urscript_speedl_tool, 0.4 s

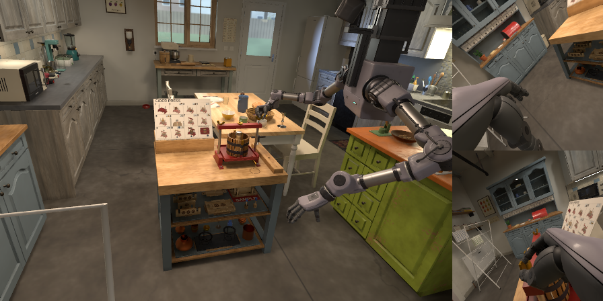R 284 583 1773, -6 48 -87, -98 -19 -4, 1, tips 15 34 124, 21 57 126, 5 45 63, -12 43 56, -28 40 51. L 368 702 873, 0 100 0, 100 0 -8, 96, tips 15 12 123, 26 -105 124, 5 -106 125, -16 -106 122, -40 -102 103. Base. Camera 1653, 3 43 90, 100 -7 0

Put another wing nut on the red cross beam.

speedl(in_tool([-0.007, -0.001, 0.002, -0.02, 0.04, -0.02]), a=5) # right
rq_move(255) # right
set_thumb([0.000, 0.000, 0.000]) # right
set_index([0.000, 0.000, 0.000]) # right
set_middle([0.000, 0.000, 0.000]) # right
set_ring([0.000, 0.000, 0.000]) # right
set_little([0.000, 0.000, 0.000]) # right
speedl(in_tool([0.000, 0.000, 0.000, 0.00, 0.00, 0.00]), a=5) # left
rq_move(0) # left
set_thumb([0.000, 0.000, 0.000]) # left
set_index([0.000, 0.000, 0.000]) # left
set_middle([0.000, 0.000, 0.000]) # left
set_ring([0.000, 0.000, 0.000]) # left
set_little([0.000, 0.000, 0.000]) # left
set_base([0.000, 0.000, 0.000])
